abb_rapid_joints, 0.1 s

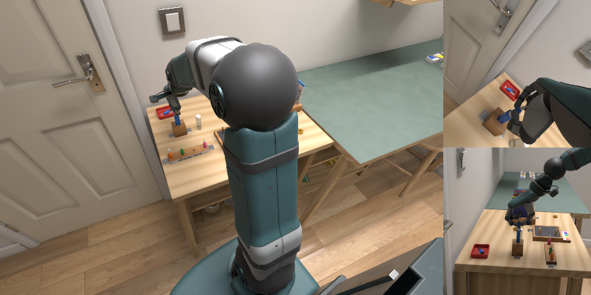R joints 6 13 107 23 0, 609 -46 928, 0 0 -100, 99 -11 0, 2, tips 18 35 107, 20 57 109, 6 45 69. Torso joints 474. Camera 7 132 1424, 56 -35 -75, -53 -85 0
MoveAbsJ [6.4,12.7,107.3,23.0,0.2], vmax, fine, tool0;
g_MoveTo 1.6;
Set_thumb [17.7,34.5,106.6];
Set_index [19.9,57.2,108.9];
Set_middle [6.4,45.1,69.1];
Set_torso [474.4];

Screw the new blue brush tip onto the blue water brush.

MoveAbsJ [6.4,12.7,107.3,23.1,0.1], vmax, fine, tool0;
g_MoveTo 0.0;
Set_thumb [18.7,33.5,106.6];
Set_index [17.9,57.2,108.9];
Set_middle [6.4,45.2,68.4];
